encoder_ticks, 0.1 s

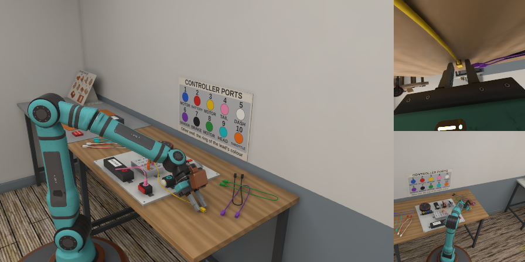R joints 47 -8 126 -59 41 87, 367 -509 17, -6 -75 -66, 100 -8 0, 27. Base. Camera -463 -1189 725, 72 61 -33, 66 -75 3
2582,1956,3485,1381,2510,3037,27,0,0,2048

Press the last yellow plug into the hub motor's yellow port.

2583,1957,3484,1382,2510,3036,0,0,0,2048
